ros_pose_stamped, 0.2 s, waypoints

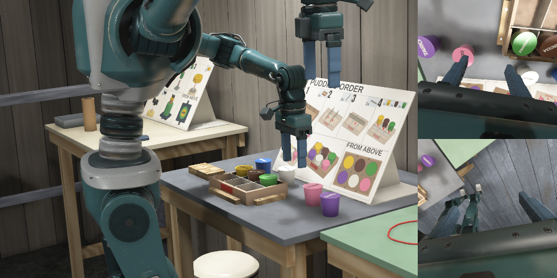R 340 -339 1174, 0 0 -100, 0 -100 0, 110. L 414 57 908, 0 0 -100, -16 99 0, 68. Base. Camera -132 -1571 1367, 19 96 -22, 98 -21 -6
right_pose: {position: {x: 0.3403, y: -0.3395, z: 1.1742}, orientation: {x: 1.000, y: 0.000, z: 0.000, w: 0.000}}
right_gripper: {position: 0.1100}
left_pose: {position: {x: 0.4143, y: 0.0572, z: 0.9079}, orientation: {x: -0.082, y: 0.997, z: -0.001, w: 0.002}}
left_gripper: {position: 0.0680}
base: {forward: 0.0000, left: 0.0000, turn_left: 0.000}

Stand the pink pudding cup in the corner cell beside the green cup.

right_pose: {position: {x: 0.3403, y: -0.3394, z: 1.1740}, orientation: {x: 1.000, y: 0.000, z: 0.000, w: 0.000}}
left_pose: {position: {x: 0.4240, y: 0.0449, z: 0.9075}, orientation: {x: -0.003, y: 1.000, z: -0.001, w: 0.001}}
base: {forward: 0.0001, left: 0.0000, turn_left: 0.000}
